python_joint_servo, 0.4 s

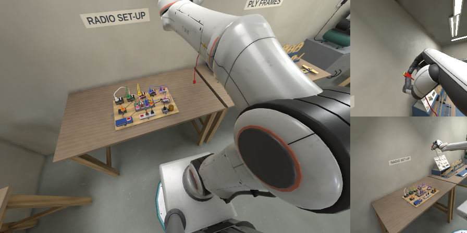R joints -4 -11 104 87 -43 -27, 708 -80 621, 92 -12 -38, 19 -71 68, 2, tips 24 50 154, 26 83 156, 9 64 89, -14 60 80, -31 59 72. Torso joints 508. Base. Camera 11 138 715, 57 -14 -81, -25 -97 0
arm.servo_j([-0.076, -0.200, 1.824, 1.518, -0.747, -0.469])
arm.gripper.move(0.002)
arm.move_thumb(0.024, 0.050, 0.154)
arm.move_index(0.026, 0.083, 0.156)
arm.move_middle(0.009, 0.064, 0.089)
arm.move_ring(-0.014, 0.060, 0.080)
arm.move_little(-0.031, 0.059, 0.072)
torso.move(0.508)
base.move(0.000, 0.000, 0.000)

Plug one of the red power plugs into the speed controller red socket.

arm.servo_j([-0.101, -0.206, 1.825, 1.388, -0.772, -0.375])
arm.gripper.move(0.000)
arm.move_thumb(0.025, 0.057, 0.151)
arm.move_index(0.027, 0.076, 0.153)
arm.move_ring(-0.015, 0.060, 0.080)
arm.move_little(-0.030, 0.059, 0.072)
